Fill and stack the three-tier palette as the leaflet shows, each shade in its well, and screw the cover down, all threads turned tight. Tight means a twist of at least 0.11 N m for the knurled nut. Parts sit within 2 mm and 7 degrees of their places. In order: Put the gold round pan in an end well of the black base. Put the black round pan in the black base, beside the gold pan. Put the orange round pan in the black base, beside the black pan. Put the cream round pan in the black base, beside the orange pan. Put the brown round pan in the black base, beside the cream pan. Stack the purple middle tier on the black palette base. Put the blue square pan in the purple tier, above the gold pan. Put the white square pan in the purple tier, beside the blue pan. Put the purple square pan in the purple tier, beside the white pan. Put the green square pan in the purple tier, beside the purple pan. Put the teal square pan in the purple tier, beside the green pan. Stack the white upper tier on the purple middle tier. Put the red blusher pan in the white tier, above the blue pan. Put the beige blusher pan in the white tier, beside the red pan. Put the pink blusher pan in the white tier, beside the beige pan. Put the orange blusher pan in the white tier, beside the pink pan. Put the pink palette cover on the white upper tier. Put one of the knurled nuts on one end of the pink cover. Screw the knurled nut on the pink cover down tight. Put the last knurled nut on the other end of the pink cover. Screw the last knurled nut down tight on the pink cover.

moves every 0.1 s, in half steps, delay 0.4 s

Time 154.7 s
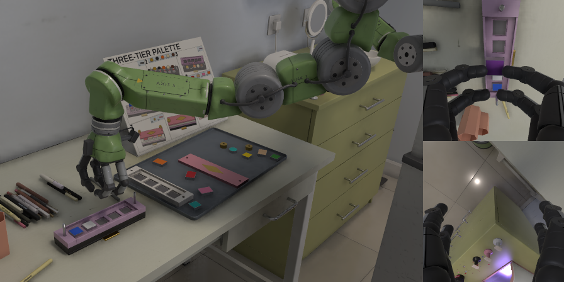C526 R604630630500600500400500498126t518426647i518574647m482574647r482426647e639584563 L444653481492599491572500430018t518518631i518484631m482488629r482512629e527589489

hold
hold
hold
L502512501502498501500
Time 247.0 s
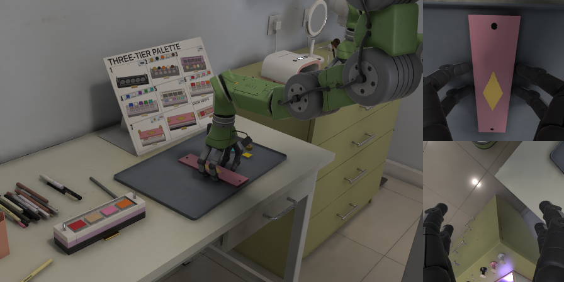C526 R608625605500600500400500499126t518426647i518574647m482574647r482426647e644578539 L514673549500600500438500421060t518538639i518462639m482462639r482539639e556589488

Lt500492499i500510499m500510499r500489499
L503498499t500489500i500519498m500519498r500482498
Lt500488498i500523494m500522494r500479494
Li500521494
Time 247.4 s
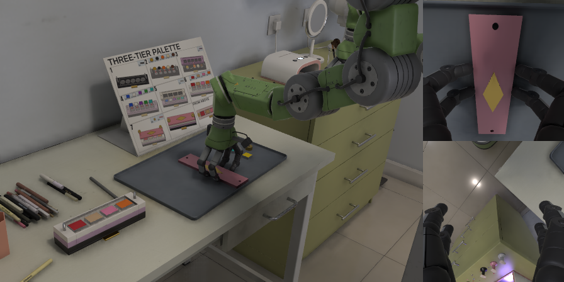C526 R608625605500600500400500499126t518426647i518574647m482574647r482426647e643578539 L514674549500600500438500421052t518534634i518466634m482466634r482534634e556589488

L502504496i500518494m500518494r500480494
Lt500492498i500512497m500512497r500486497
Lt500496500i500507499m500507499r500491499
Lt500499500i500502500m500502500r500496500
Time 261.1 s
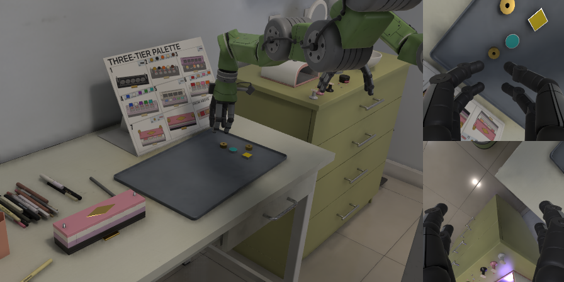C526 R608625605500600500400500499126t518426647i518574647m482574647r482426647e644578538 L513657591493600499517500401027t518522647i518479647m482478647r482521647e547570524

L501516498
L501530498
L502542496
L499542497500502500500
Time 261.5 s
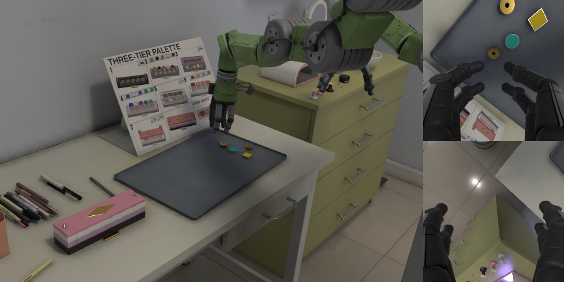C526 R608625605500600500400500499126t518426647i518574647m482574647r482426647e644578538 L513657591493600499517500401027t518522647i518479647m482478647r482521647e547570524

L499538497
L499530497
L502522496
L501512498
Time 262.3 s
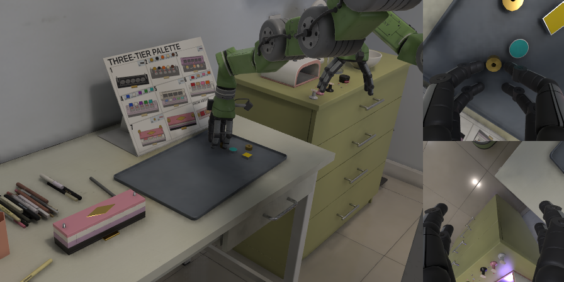C526 R608625606500600500400500499126t518426647i518574647m482574647r482426647e644578538 L513670591493600498516499401027t518522647i518479647m482478647r482521647e545572529

Lt500497500i500503500m500504500r500496500
Lt500495500i500504500m500506500r500494500
Lt500495500i500504500
Lt500495500i500504500m500504500r500496500
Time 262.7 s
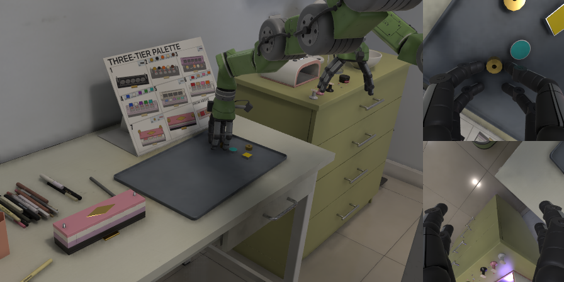C526 R608625605500600500400500499126t518426647i518574647m482574647r482426647e644578538 L513671592493600499516500401026t518522647i518479646m482479647r482521647e544572530

Lt500498499i500503499m500504498r500496498
Lt500495498i500508497m500508497r500492497
L502496496t500494497i500510496m500509496r500491496
L501476498i500510497e508518484
L499452497500498500500t500493498m500504499r500496499e511524472
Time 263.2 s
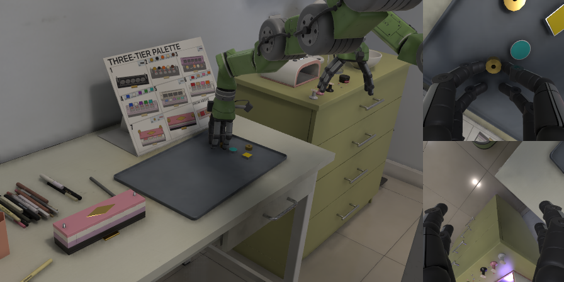C526 R608625605500600500400500499126t518426647i518574647m482574647r482426647e644578538 L513671592493600499516500401019t518517647i518482647m482484647r482515647e544571530

L498428490500494500500
L492416479500486500500
L476432447500474500500
L460452421500464500500
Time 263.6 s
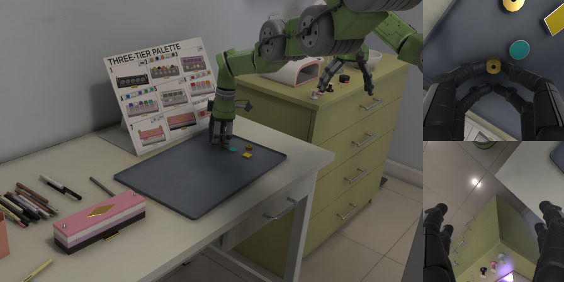C526 R608625606500600500400500499126t518426647i518574647m482574647r482426647e644578538 L513669592493600499516500401017t518516646i518483646m482492643r482507643e545573528

L450470404498460499500
L447478402498460499500
L448484400498460499500
L448484400498460499500
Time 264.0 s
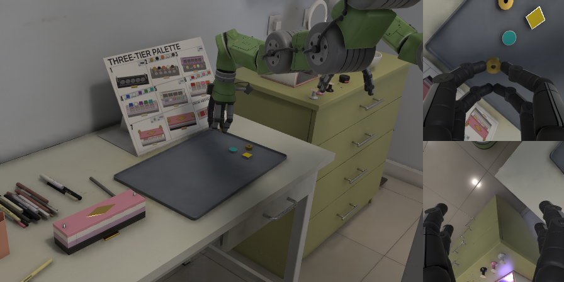C526 R608625606500600500400500499126t518426647i518574647m482574647r482426647e644578538 L510654585493600498529500404017t518516646i518483646m482493644r482507644e547578515

L449482401498460499500
L449482401497458501500
L449484401497458501500
L451482402498460499500
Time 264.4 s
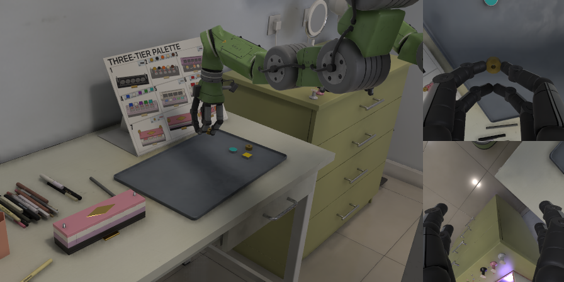C526 R608625605500600500400500499126t518426647i518574647m482574647r482426647e644578538 L500650567494600497552500414017t518516646i518483646m482493644r482507644e546581504

L451482402500460500500
L451482402499460502500
L452484404497460501500
L454484405498462499500
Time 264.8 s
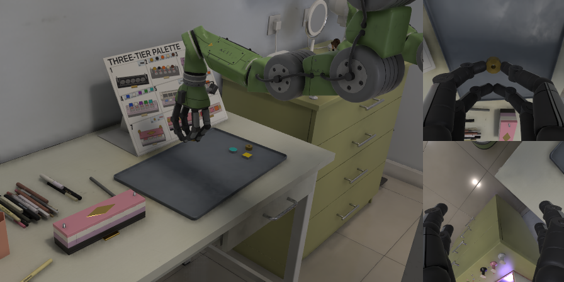C526 R608625605500600500400500499126t518426647i518574647m482574647r482426647e644578538 L490646547495600495575500433017t518516646i518483646m482493644r482507644e546581493

L453484407498462499500
L453482407497460501500
L451482406499460502500
L455486408499462502500
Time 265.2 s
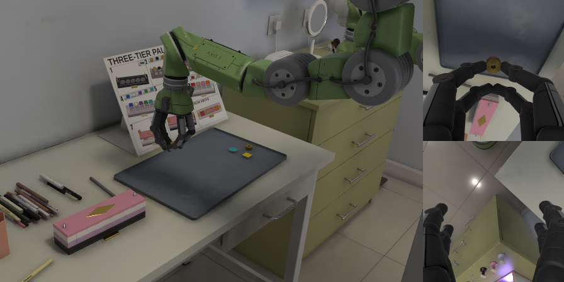C526 R608625605500600500400500499126t518426647i518574647m482574647r482426647e644578539 L478642524498600494592500461017t518516646i518483646m482493644r482507644e543580484

L460496417499468502500
L465510433497478501500
L479524459498488499500
L492530483
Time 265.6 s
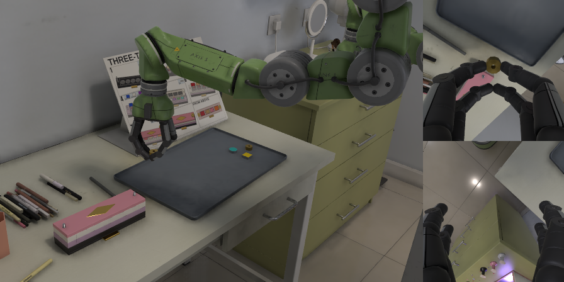C526 R608625605500600500400500499126t518426647i518574647m482574647r482426647e644578539 L468639505499600494599500488017t518516646i518483646m482493644r482507644e539578478

L502520496499500502500
hold
hold
hold
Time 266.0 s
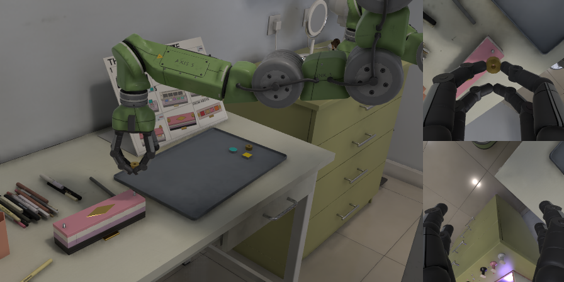C526 R608625605500600500400500499126t518426647i518574647m482574647r482426647e644578539 L462642493501600493600499503017t518516646i518483646m482493644r482507644e535578476

L502514501
L502530501
Re499498502 L504540500e500524500
L504540500502500501500
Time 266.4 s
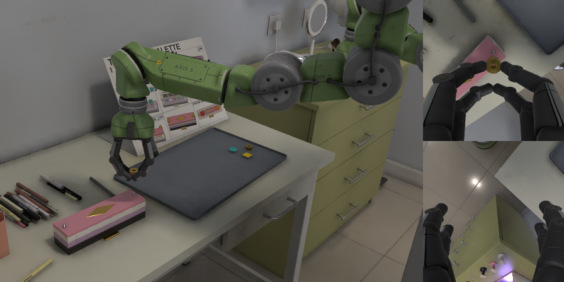C526 R608625605500600500400500499126t518426647i518574647m482574647r482426647e644578538 L462644493500600493600500502017t518516646i518483646m482493644r482507644e536579476

L504538500
L503528499
L503522499
L502514501
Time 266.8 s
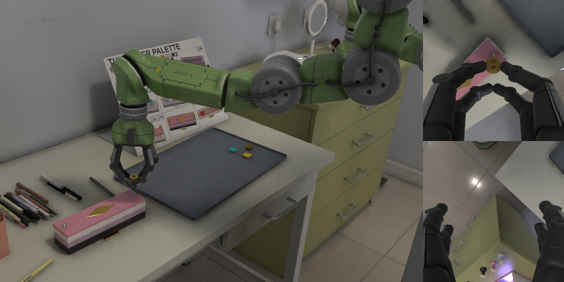C526 R608625605500600500400500499126t518426647i518574647m482574647r482426647e644577538 L462651493501600493600500502017t518516646i518483646m482493644r482507644e536583476

L503508499
hold
hold
hold
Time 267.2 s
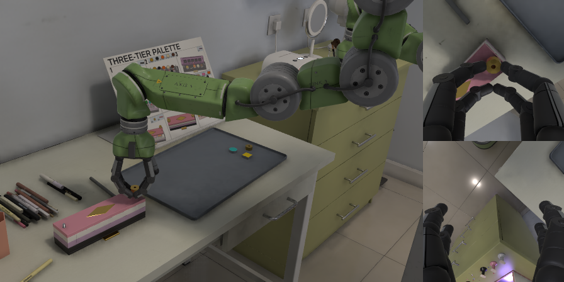C526 R608625605500600500400500499126t518426647i518574647m482574647r482426647e644577538 L462656493500600493600500502017t518516646i518483646m482493644r482507644e535584476

L500498500499516502500t500491496i500516494m500507497r500493497
L496498500500536500500t500488495i500520492m500511495r500489495
L490498502500570500500
L487498505500598500500t500486495i500521492m500511495r500489495
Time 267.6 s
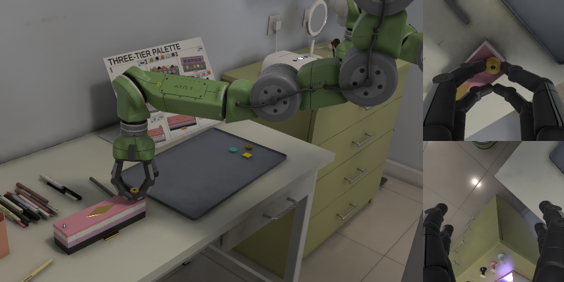C526 R608625605500600500400500499126t518426647i518574647m482574647r482426647e644577538 L462658493500600493600500502017t518515646i518483646m482493644r482507644e535584476

L488498507500614500500i500520492
L490498511500616500500t500486494i500519492
L492498512502618501500t500488495i500518493m500509496r500491496
L495498515502618501500t500489496i500516494m500507497r500493497
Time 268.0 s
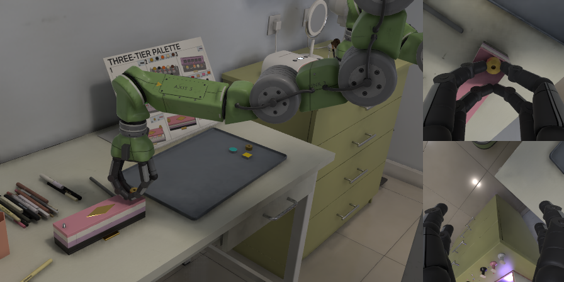C526 R608625605500600500400500499126t518426647i518574647m482574647r482426647e644577538 L460658493498600494594500467016t518515646i518484646m482494643r482505643e535585476

L499498515499616502500t500490496i500514495m500505498r500495498
L503498517499616502500t500491496i500513495m500504498r500496498
L506500516500616500500t500492497i500512496m500503499r500497499
L508500515500618500500i500511496
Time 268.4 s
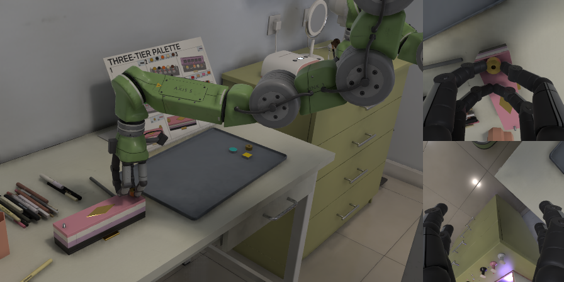C526 R608625605500600500400500499126t518426647i518574647m482574647r482426647e644577538 L457658496494600499528500404016t518516647i518484646m482494643r482506644e536588476

L512498512500618500500i500512495m500504498r500496498
L515498511500618500500t500491497
L516500508500616500500i500512496
L518498504500618500500
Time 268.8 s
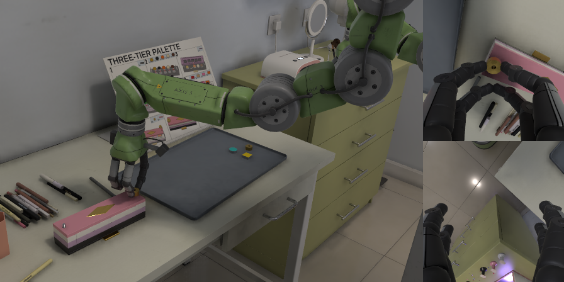C526 R608625605500600500400500499126t518426647i518574647m482574647r482426647e644577538 L458658499494600503457500410016t518516647i518484646m482493644r482506644e536590476

L520498500500616500500m500505498
L519500498500614500500i500513495
L516500494500602500500m500504498
L514498493500584500500i500512496
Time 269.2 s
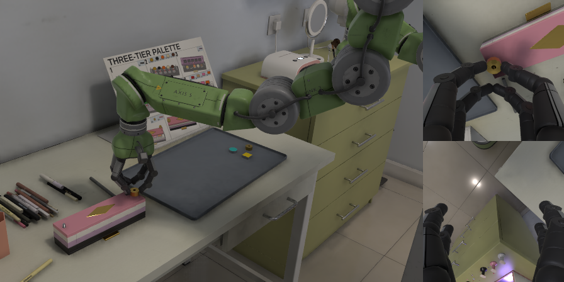C526 R608625605500600500400500499126t518426647i518574647m482574647r482426647e644577538 L460658502498600506404500473016t518516647i518484646m482493644r482506644e536591476

L509498495500550500500
L504500497500520500500
Lt500491497i500511496m500503499r500497499
Lt500492497
